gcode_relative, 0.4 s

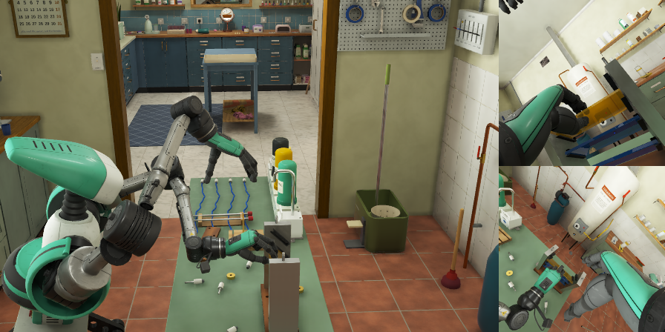R 484 -115 453, 0 0 -100, 100 0 0, 96, tips 15 -12 123, 21 106 124, 4 106 125, -13 107 122, -28 104 102. L 602 -112 188, 80 -16 -58, -58 9 -81, 1, tips 15 -39 124, 24 -55 125, 6 -55 125, -10 -43 56, -22 -42 50. Base. Camera 252 -1363 984, 21 91 -37, 97 -23 -1

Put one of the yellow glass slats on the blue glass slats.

T2 G91 G1 X8.7 Y-1.2 Z-9.3 A0.0 B0.0 C0.0 S0.0
